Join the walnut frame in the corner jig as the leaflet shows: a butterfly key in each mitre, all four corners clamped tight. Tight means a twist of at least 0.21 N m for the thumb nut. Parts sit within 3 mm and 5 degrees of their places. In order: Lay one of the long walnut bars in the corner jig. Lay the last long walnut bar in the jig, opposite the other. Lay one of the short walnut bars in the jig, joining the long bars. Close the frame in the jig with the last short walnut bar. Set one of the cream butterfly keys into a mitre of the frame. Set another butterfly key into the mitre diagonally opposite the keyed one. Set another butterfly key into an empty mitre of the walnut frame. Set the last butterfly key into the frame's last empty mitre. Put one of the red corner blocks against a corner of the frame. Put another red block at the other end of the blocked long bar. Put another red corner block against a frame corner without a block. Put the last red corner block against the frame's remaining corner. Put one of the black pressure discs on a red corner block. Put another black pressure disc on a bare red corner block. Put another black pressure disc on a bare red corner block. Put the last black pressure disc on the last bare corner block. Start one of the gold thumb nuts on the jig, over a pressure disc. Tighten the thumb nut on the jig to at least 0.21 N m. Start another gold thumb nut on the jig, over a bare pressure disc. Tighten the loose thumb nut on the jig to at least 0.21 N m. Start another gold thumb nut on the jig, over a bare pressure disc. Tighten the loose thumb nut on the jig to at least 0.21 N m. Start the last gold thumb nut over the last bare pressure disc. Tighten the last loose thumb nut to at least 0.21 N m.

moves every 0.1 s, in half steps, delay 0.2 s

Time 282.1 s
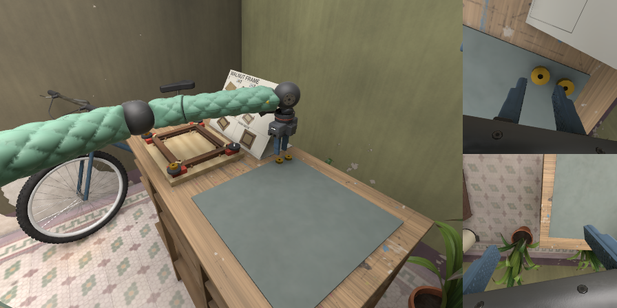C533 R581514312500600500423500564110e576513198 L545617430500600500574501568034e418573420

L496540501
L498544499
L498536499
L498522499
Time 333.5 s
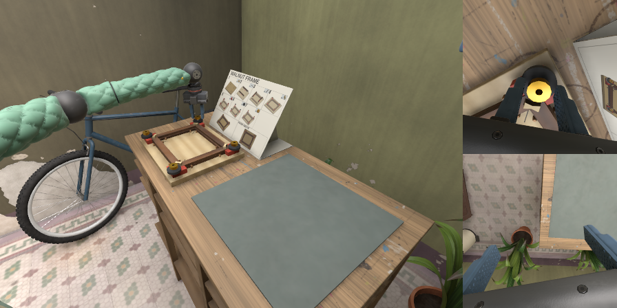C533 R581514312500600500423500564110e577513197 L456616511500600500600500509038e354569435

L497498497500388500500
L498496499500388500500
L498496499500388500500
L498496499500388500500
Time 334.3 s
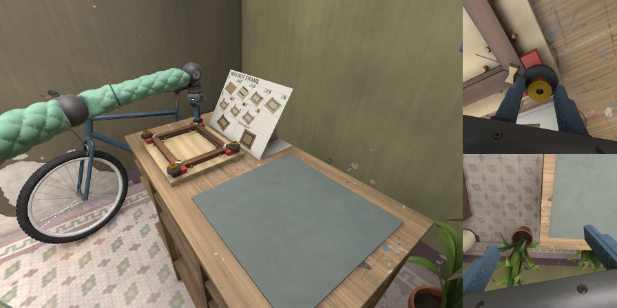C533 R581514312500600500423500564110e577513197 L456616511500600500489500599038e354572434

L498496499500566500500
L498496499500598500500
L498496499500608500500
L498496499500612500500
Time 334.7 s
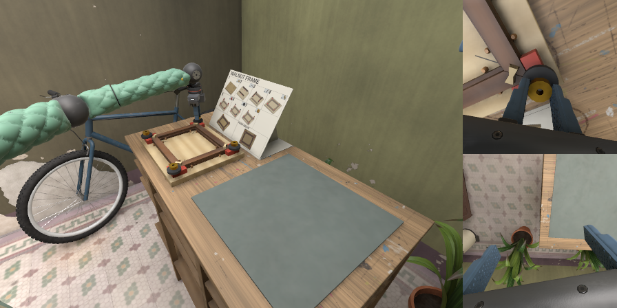C533 R581514312500600500423500564110e577513197 L456616511500600500527500596028e354572435

L498496499500610500500
L498496499500614500500
L498496499500610500500
L498496499500610500500
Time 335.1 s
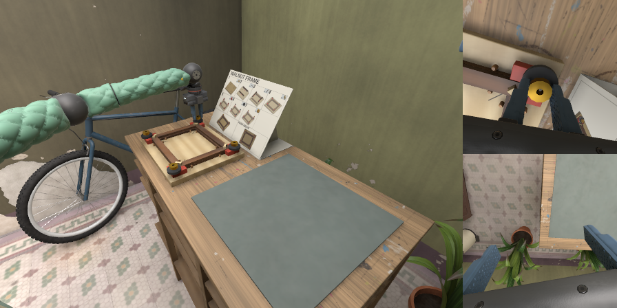C533 R581514312500600500423500564110e577513197 L456616511500600500589500546028e354570435

L499496498500610500500
L500496500500610500500
L500496500502612499500
L499496498501614498500
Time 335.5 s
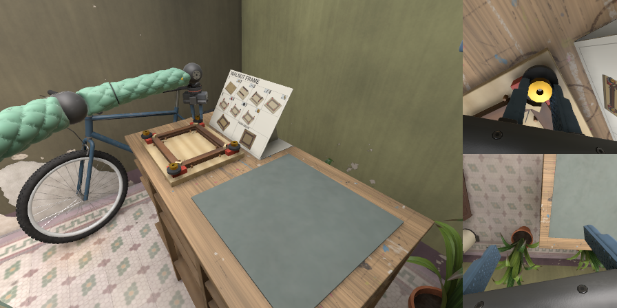C533 R581514312500600500423500564110e577513197 L456616511499600500595500468028e354569435

L498496499500612500500
L498496499500610500500
L499496498500612500500
L499496498500610500500
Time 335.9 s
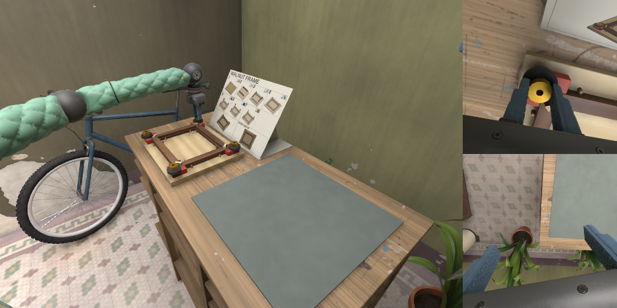C533 R581514312500600500423500564110e577513197 L456616511500600500541500409027e353568435

L498496499499610498500
L498496499499614498500
L498496499500610500500
L498496499500610500500
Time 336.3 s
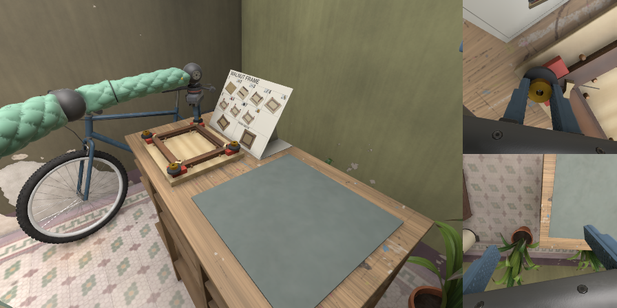C533 R581514312500600500423500564110e577513197 L456616511500600500461500408027e353567435

L498496499500612500500
L498496499500610500500
L498496499500612500500e523494502
L500496500500612500500
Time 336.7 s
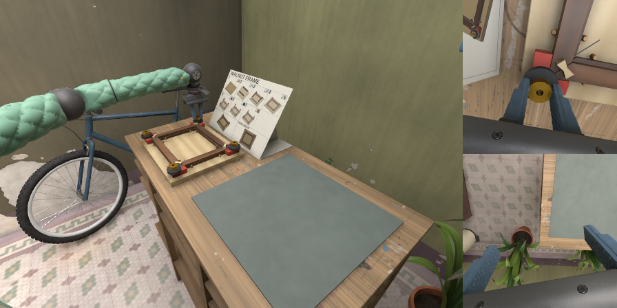C533 R581514312500600500423500564110e577513197 L456616511500600500406500465027e353566435

L500496500500612500500
L500496500500608500500
L500496500500576500500
L500496500500532500500
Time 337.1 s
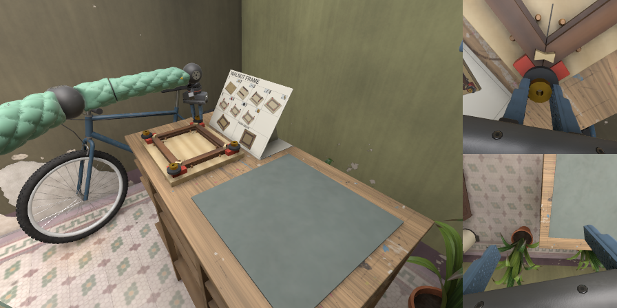C533 R581514312500600500423500564110e577513197 L455616511500600500410500543027e353564435

hold
hold
L498498499500500500500
hold
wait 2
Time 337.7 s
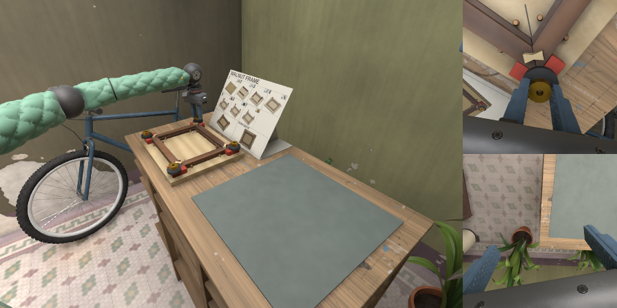C533 R581514312500600500423500564110e577513197 L455616511500600500417500556027e353564435

L499496498500486500514
L500496500502470499511
L500496500502438499500
L499496498499406498500
L499496498499392498500
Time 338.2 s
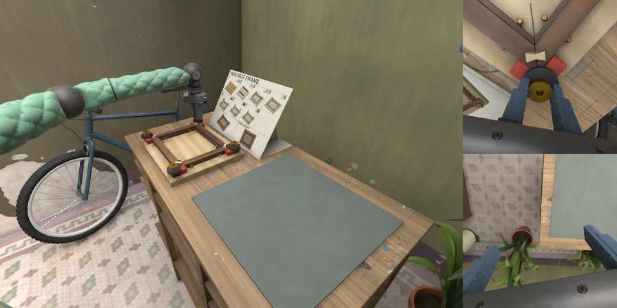C533 R581514312500600500423500564110e577513197 L456616511500600500409500542038e353564435

L498496499500390500500
L498498499500390500500
L497498497500390500500
L497498497500390500500
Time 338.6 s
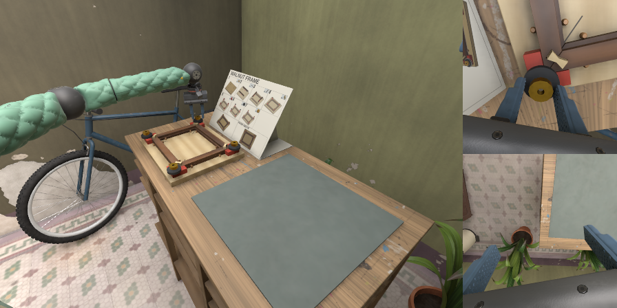C533 R581514312500600500423500564110e577513197 L456616511500600500406500466038e353565435

L499496498500388500500
L499498498500388500500
L498498499500390500500
L498498499500390500500
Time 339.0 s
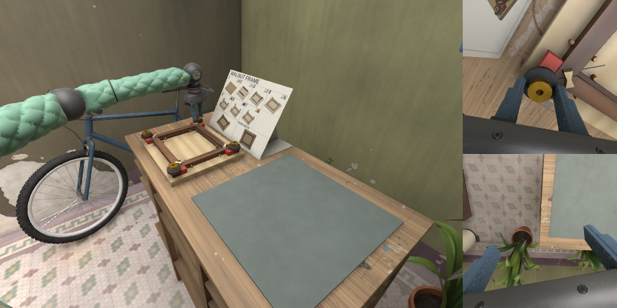C533 R581514312500600500423500564110e577513197 L456616511500600500461500408038e353567435

L498496499500388500500
L498496499502390499500
L498496499502390499500
L498498499500390500500
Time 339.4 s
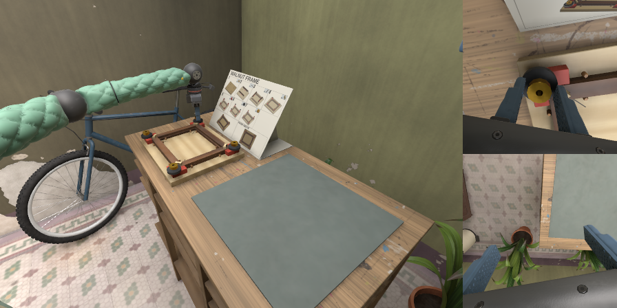C533 R581514312500600500423500564110e577513197 L456616511500600500540500409038e353568435

L498498499500388500500
L498498499500390500500e523506500
L499496498500390500500
L498496499500388500500
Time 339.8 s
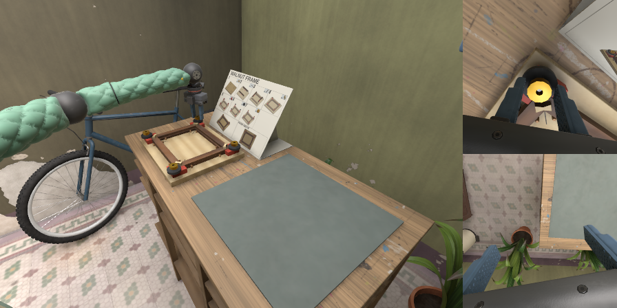C533 R581514312500600500423500564110e577513197 L456616511500600500594500466038e354569435

L498498499500388500500
L498496499500388500500
L499496498500390500500
L499498498500390500500
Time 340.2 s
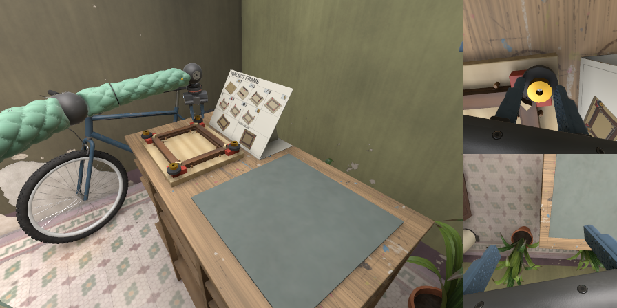C533 R581514312500600500423500564110e577513197 L456616511500600500589500546038e354570435

L498498499500390500500
L498498499500388500500
L498498499500388500462
L499496498500426500500
